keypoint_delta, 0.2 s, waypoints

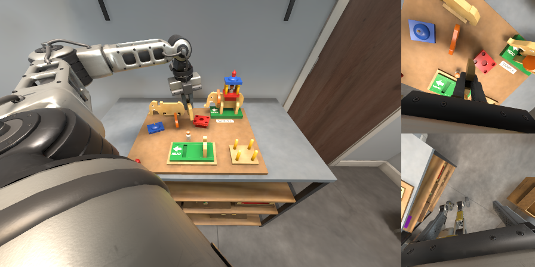R 433 159 -43, 0 100 0, 72 0 -69, 110. L -50 310 472, 7 100 4, 94 -8 33, 14. Base. Head 44 45. Camera 1319, 0 71 71, 100 0 0

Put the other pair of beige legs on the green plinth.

R500500500500500500500500500 L489505451495500489520499503 B500500500
